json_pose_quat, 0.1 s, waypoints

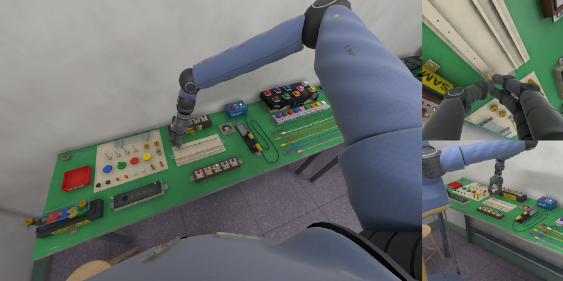R 650 126 57, -9 29 -95, -89 40 21, 0, tips 0 -8 176, 15 8 178, -15 4 177. Base. Head -5 52. Camera 133 -10 726, 61 -5 -79, -8 -100 0
{"arm": {"position": [0.650, 0.126, 0.057], "rotation": [0.042, -0.527, 0.836, 0.149], "gripper": 0.000, "thumb": [0.000, -0.008, 0.176], "index": [0.015, 0.008, 0.178], "middle": [-0.015, 0.004, 0.177]}, "base": [0.000, 0.000, 0.000], "head": [-0.083, 0.909]}

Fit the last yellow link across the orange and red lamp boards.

{"arm": {"position": [0.642, 0.121, 0.090], "rotation": [0.037, -0.526, 0.837, 0.150], "thumb": [0.000, -0.004, 0.174], "index": [0.015, 0.004, 0.176], "middle": [-0.015, 0.000, 0.175]}, "base": [0.001, 0.000, 0.001], "head": [-0.090, 0.897]}
